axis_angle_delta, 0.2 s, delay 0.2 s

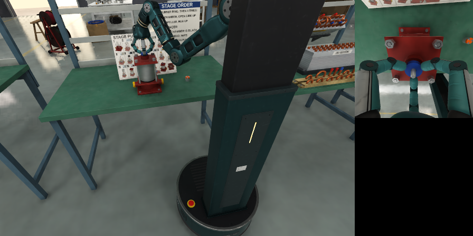R 470 340 997, 2 1 -100, -50 -87 -2, 34, tips 0 -26 136, 22 13 136, -21 12 136. Base. Camera -584 349 1328, 78 -14 -62, -20 -98 -3

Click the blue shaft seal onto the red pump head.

position: 0.0 0.0 0.0; gripper: 4.1; thumb: 0.0 -0.4 0.0; index: 0.3 0.1 -0.1; middle: -0.3 0.2 -0.1
base: 0.0 0.0 0.0
